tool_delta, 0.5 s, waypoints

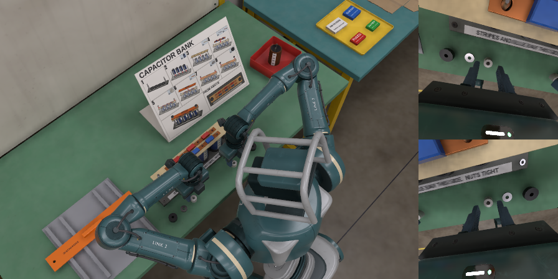R 69 1349 743, 1 100 0, 70 0 71, 39. L -75 1345 608, -1 100 0, 71 1 70, 38. Base. Camera 1394, -1 85 52, 100 1 0

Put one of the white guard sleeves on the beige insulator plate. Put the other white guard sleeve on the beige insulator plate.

R501501530500500500500 L497501533500500500500 B500500500
